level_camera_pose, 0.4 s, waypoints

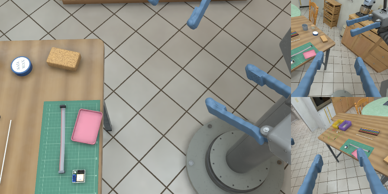R 63 540 434, -54 48 -69, -73 13 67, 92. L 164 523 239, -51 51 69, 77 -9 63, 84. Camera 1808, 1 92 40, 100 -1 0
R516635358446548431427513567092 L541631310449551569577491563084

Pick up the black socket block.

R499644367450539423443553563030 L510655321433555550555493583028
